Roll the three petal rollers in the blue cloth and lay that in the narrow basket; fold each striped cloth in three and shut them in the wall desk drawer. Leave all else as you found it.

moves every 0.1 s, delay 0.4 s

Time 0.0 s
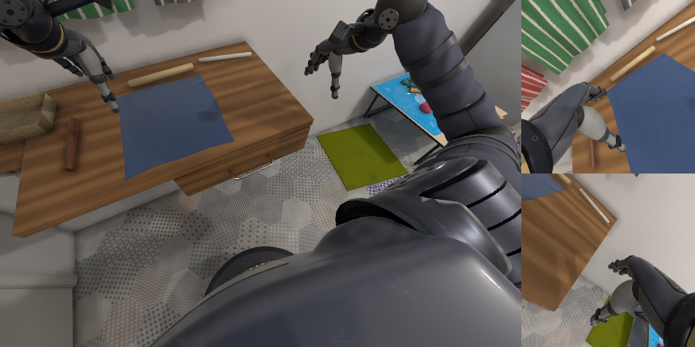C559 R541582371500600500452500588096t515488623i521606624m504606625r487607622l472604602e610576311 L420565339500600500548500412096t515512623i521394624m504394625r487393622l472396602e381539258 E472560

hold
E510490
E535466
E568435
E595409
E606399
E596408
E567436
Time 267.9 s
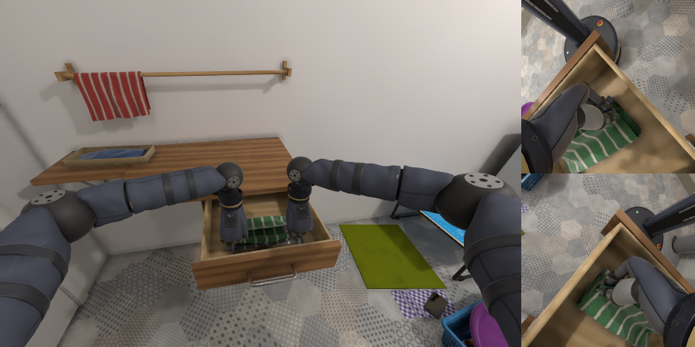C532 R529621359488586549521550416000t514539625i521548625m506548626r488547622l472549609e586552309 L477621350497586550494450586000t516458625i521447626m504454625r487453622l472451609e414561309 E500533

hold
hold
hold
hold
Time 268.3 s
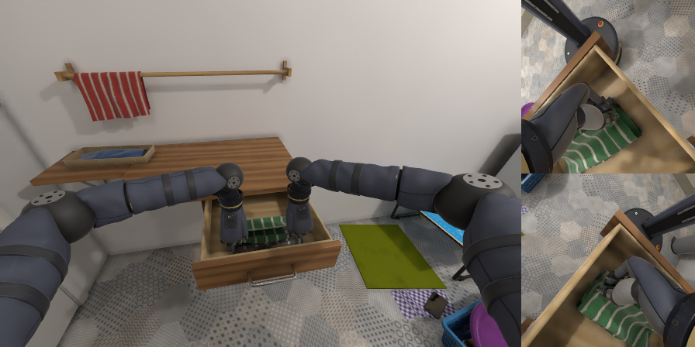C532 R529621359488587548521550416000t514539625i521548625m506548626r488547622l472549609e586552309 L477621350497587550494450586000t516458625i521447626m504454625r487453622l472451609e414561309 E500533

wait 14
Rt505534482i498483491m499490494r500501500l500501500 Lt504467482i498521490m501508495r500499500l500499500
Rt503517492i499497498m498501498r499508500l499508501 L500500499t502484492i499508496m500496498r499490501l498491501
Rt502492499i500516501m499517500r499519502l499521501 Lt500510499i500489500m500483501r499479501l499479501
R500499499t502479501i500522501m501521501r499528501l501520501 Lt500524501i500482500m501475501r500478500l500478500
Rt502475501i500520500m501522500r501519500l501515500 Lt500527501i500479499m501479500r501486499
Rt500485500i500514499m500512499r501509498l501508499 Lt499516501i500487499m501487500r501491499l501491499
Rt500496499i500506499l501506499 Lt500505500i500495499m501495500
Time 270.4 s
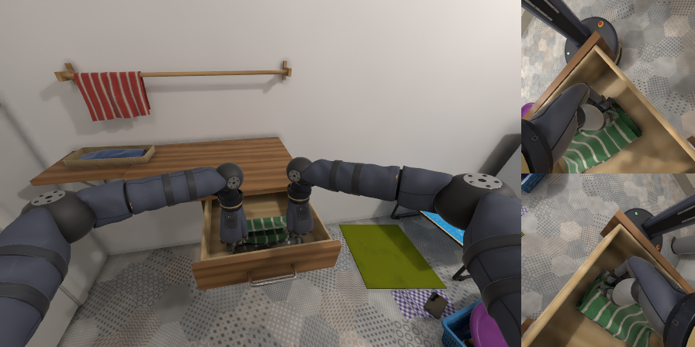C532 R530621359488587548521550416000t513541623i521553625m503554625r487556623l471559610e586552309 L477621350496587550494450586000t515457623i521444626m503447625r487443623l471441610e414561309 E500533

Ri500502500m500501500 Lm500499500l501497500
Rt500501500 Lt500499500i500501500
hold
Rt500500501
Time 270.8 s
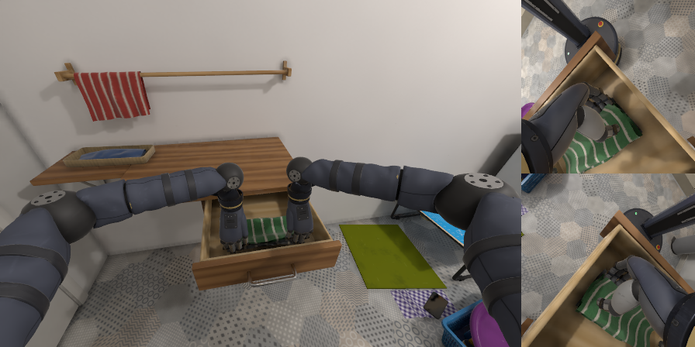C532 R530621358488587548521550416040t515518624i521574625m504574625r488575622l472574610e586552309 L477621350497587550494450586041t515482625i521425625m504426625r488427622l472425609e414561309 E500533

L500499499
R500499499
R500498498 L500498499
L500498498e499494500
R501499499e502497499 L500498498e498495500
R501499498
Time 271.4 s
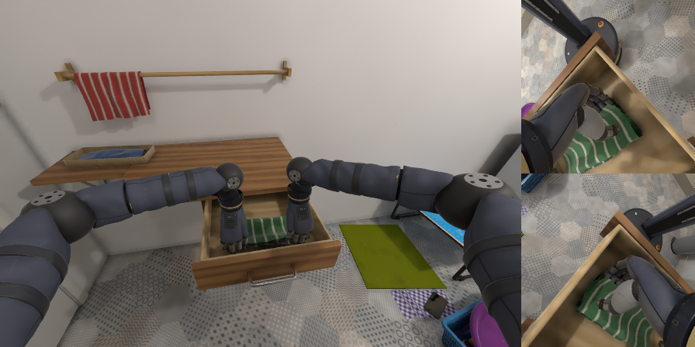C532 R530621358488587548521550416040t515519625i521574625m504574625r488575622l473577609e586552309 L477621350497587550494450586040t515481625i521426625m504426625r488425622l473423609e414561309 E500533

R500498498 L501499498
L501500498
R501499499 L501499499
L500499499
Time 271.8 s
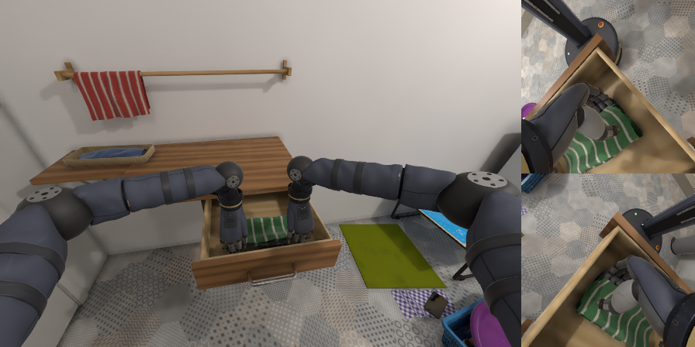C532 R530620358488587548521550416040t515519625i521574625m504574625r488575622l473577609e587551309 L477620349497587550494450586040t515481625i521426625m504426625r488425622l473423609e414559309 E500533

R500499499 L500499499
L500499499
hold
hold
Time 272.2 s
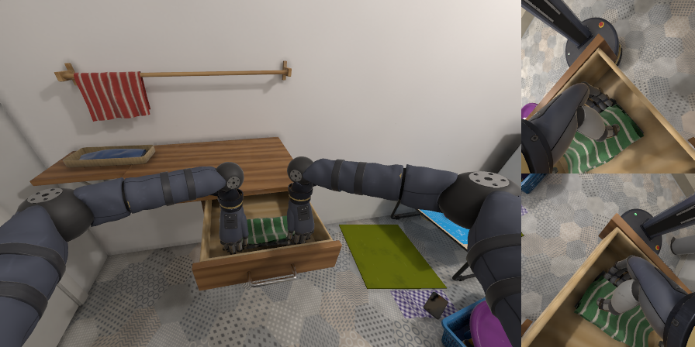C532 R530620357488587548521550416040t515519625i521574625m504574625r488575622l473577609e587551309 L477620349497587550494450586040t515481625i521426625m504426625r488425622l473423609e414559309 E500533

R500496499498500500500 L500496499498500500500
R500492499496500499500 L500492499496500500500
R500485500 L501485499
R500479500 L501479499499499500500
R500476500502499501500 L500476499502499500500
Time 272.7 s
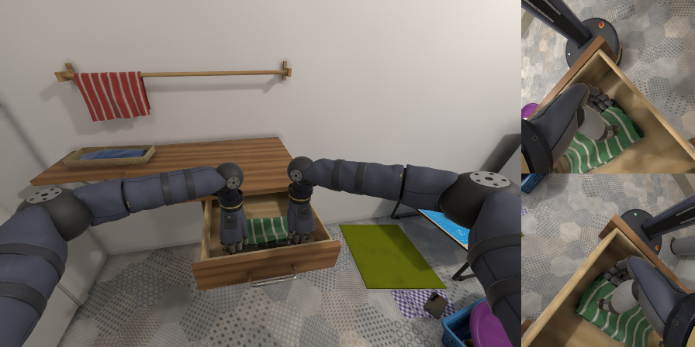C532 R530620357488587548521549416040t515519625i521574625m504574625r488575622l473577609e587550309 L477620348497587550494450587040t515481625i521426625m504426625r488425622l473423609e413559309 E500533

R500476501504499501500 L499476500504499500500
R500476503506500501500 L499476503506500500500
R499477504508501502500e506485495 L499477505508501500500
R499478505509501502500 L499478507509501501500
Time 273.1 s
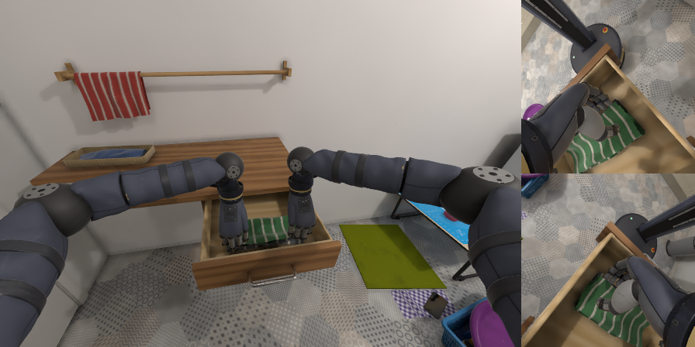C532 R530613357489588545522547414040t515519625i521574625m504574625r488575622l473577609e587548309 L477613348496588547494453588040t515481625i521426625m504426625r488425622l473423609e414557309 E500533

R498478505509501502500 L499477508510501501500e497483497
R498478506509501502500 L499477508510501501500
R498478506510501503500 L498479507509501501500
R499479505509501502500 L498481507509501500500
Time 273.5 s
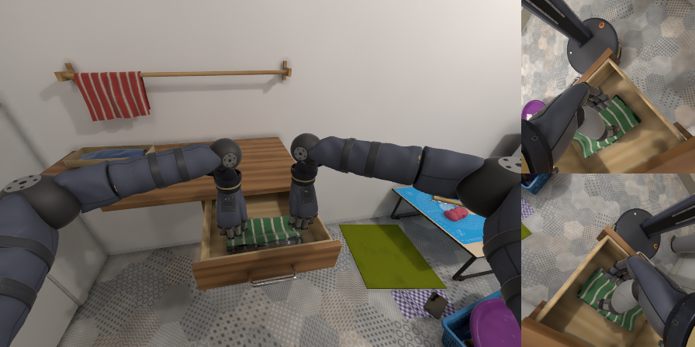C532 R530601359487582555520557420040t515519625i521574625m504574625r488575622l473577609e590541306 L477601350496582557494443582040t515481625i521426625m504426625r488425622l473423609e412551308 E500533

R499482504508501502500 L499482507508501500500
R499486504506501502500 L499486505506501500500
R499490503504501501500 L499490503504501501500
L500495502503500500500
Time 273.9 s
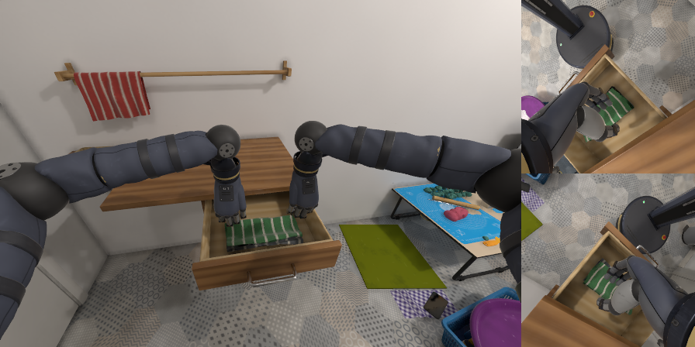C532 R529593361485574565517567428040t515519625i521574625m504574625r488575622l473577609e592538304 L476593354496574567496433574040t515481625i521426625m504426625r488425622l473423609e411546307 E500533

L500498501501500500500
R500500500
hold
R500498500501500500500t500501500r500498500l500498500 L500499500501500500500t500498500r500502500l500502500
